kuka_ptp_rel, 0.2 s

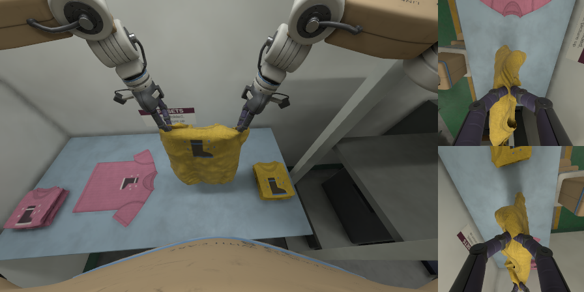R joints 107 14 -92 85 -77 15 -7, 441 -69 477, 10 27 -96, -99 15 -6, 0, tips 0 -6 147, 0 10 148. L joints 113 24 -101 90 -77 20 -13, 442 168 477, 8 -16 -98, 99 15 6, 0, tips 0 6 146, 0 -11 148. Torso joints 751. Base. Head 0 52. Camera 92 1 813, 61 0 -79, 0 -100 0

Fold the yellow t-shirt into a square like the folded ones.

R: PTP_REL {A1 0.40, A2 -0.18, A3 -0.98, A4 0.95, A5 2.39, A6 -1.84, A7 2.62}
L: PTP_REL {A1 2.59, A2 -1.97, A3 -5.90, A4 -3.61, A5 3.62, A6 1.89, A7 -4.97}
L: GRIP(0.5)
